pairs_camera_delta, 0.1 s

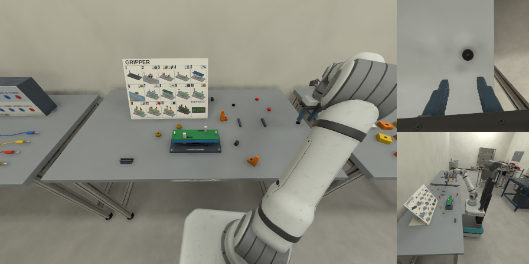R 524 -65 697, 1 69 73, 100 0 0, 41. Base. Camera 524, 0 -68 -73

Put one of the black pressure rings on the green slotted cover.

position x=+7 y=-11 z=+29 rotation rx=+0.5 ry=+7.2 rz=+7.7 | base forward=+0 left=+0 turn_left=+0.0
